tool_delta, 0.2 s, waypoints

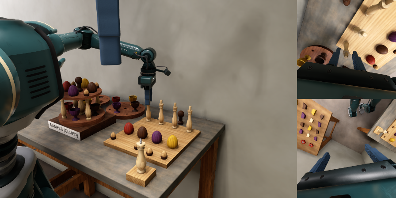R -47 36 308, 0 100 0, -13 0 99, 110. L -2 372 1049, 0 100 1, -22 0 -98, 38. Base. Camera 492, 0 33 94, 100 1 0

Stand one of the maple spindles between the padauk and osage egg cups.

L500500500500500500473
